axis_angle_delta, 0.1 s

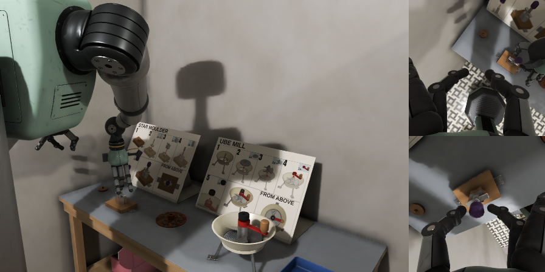R 564 109 102, 1 0 -100, -73 -69 -1, 37, tips 0 -28 145, 23 101 131, 0 26 147, -23 98 133. L 473 272 264, 50 9 -86, 17 -98 0, 28, tips 0 24 145, 23 -103 129, 0 -22 147, -23 -102 129. Base. Camera -503 -610 621, 92 31 -25, 32 -95 0

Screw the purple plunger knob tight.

right position: 0.0 0.0 0.1; rotation: 0.00 0.02 1.00 5.1; gripper: 3.7; thumb: 0.0 -0.1 0.0; index: 0.0 0.3 -0.3; middle: 0.0 0.1 0.0; ring: 0.0 0.4 -0.4
left position: 0.0 0.0 0.0; thumb: 0.0 0.0 0.0; index: 0.0 0.0 0.0; middle: 0.0 0.0 0.0; ring: 0.0 0.1 0.0
base: 0.0 0.0 0.0
